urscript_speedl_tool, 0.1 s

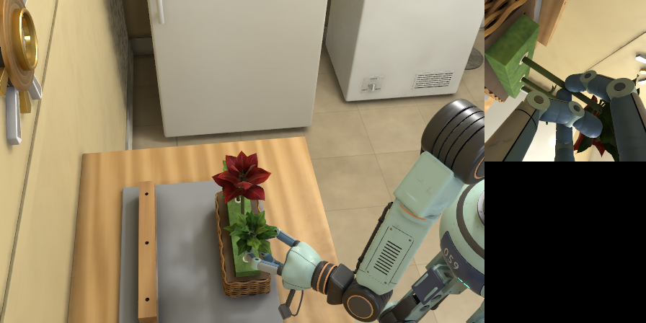R 27 994 679, -84 16 52, -16 -99 4, 15, tips 0 28 102, 9 3 141, -9 3 140. Base. Camera 1134, 1 74 68, 100 -1 0

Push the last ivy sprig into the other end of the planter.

speedl(in_tool([-0.001, -0.004, 0.000, 0.04, 0.01, 0.04]), a=5)
rq_move(254)
set_thumb([0.000, 0.000, 0.000])
set_index([0.000, 0.000, 0.000])
set_middle([0.000, 0.000, 0.000])
set_base([0.000, 0.000, 0.00])
